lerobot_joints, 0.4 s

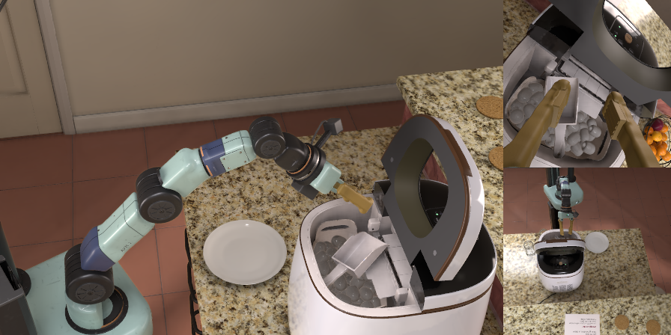R joints 23 31 40 -4 64 -22, 494 -200 1352, 63 -34 -70, -14 -93 33, 37. Torso joints 879. Camera -180 -821 2282, 42 59 -69, 82 -57 1
{"j1.pos": 23.0, "j2.pos": 30.7, "j3.pos": 39.6, "j4.pos": -4.1, "j5.pos": 63.9, "j6.pos": -21.6, "grip.pos": 37, "t1.pos": 879.1}

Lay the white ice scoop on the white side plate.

{"j1.pos": 25.2, "j2.pos": 34.1, "j3.pos": 34.1, "j4.pos": -6.3, "j5.pos": 80.5, "j6.pos": -31.0, "grip.pos": 37, "t1.pos": 878.4}
